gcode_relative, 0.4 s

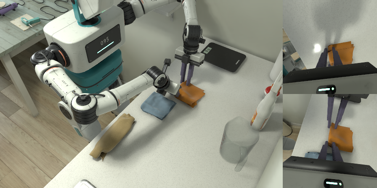R 438 133 932, 4 56 -83, 100 4 7, 18. L 435 230 931, 8 -19 -98, 100 4 7, 21. Base. Camera 864 -595 1837, -44 51 -74, 77 64 -3

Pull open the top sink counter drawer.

T1 G91 G1 X-11.2 Y-2.4 Z6.1 A-0.5 B2.7 C0.3 S29.1
T2 G91 G1 X-10.8 Y0.8 Z6.1 A0.3 B2.5 C0.0 S29.1
